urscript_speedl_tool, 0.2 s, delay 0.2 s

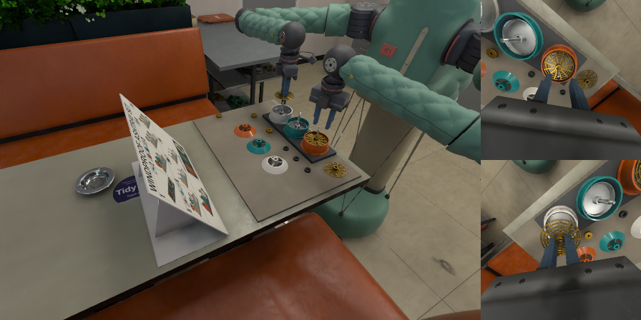R 182 452 898, 0 100 0, 9 0 -100, 16. L 284 463 694, 0 100 0, 76 0 -65, 34. Base. Camera 1351, 1 68 74, 100 -1 0

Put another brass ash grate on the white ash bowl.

speedl(in_tool([0.002, 0.007, 0.000, 0.00, 0.00, 0.00]), a=5) # right
rq_move(255) # right
speedl(in_tool([-0.072, 0.166, 0.128, 0.00, 0.00, 0.00]), a=5) # left
rq_move(175) # left
set_base([0.000, 0.000, 0.00])
